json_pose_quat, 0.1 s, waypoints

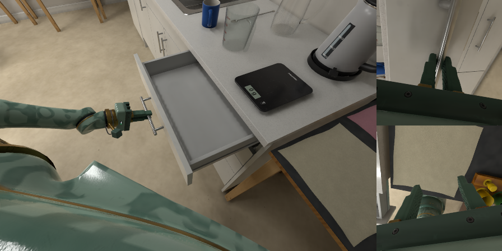R 423 -336 1072, 1 0 -100, -25 -97 0, 61. L 413 331 804, 70 -60 -38, -28 25 -93, 12. Base. Head 25 58. Camera 144 29 1322, 48 22 -85, 42 -91 0
{"right": {"position": [0.423, -0.336, 1.072], "rotation": [0.000, 0.992, -0.126, 0.007], "gripper": 0.061}, "left": {"position": [0.413, 0.331, 0.804], "rotation": [0.234, -0.346, 0.754, -0.507], "gripper": 0.012}, "base": [0.000, 0.000, 0.000], "head": [0.435, 1.013]}

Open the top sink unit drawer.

{"right": {"position": [0.422, -0.337, 1.072]}, "left": {"position": [0.408, 0.336, 0.806], "rotation": [0.236, -0.343, 0.756, -0.505], "gripper": 0.000}, "base": [0.000, 0.000, -0.001]}
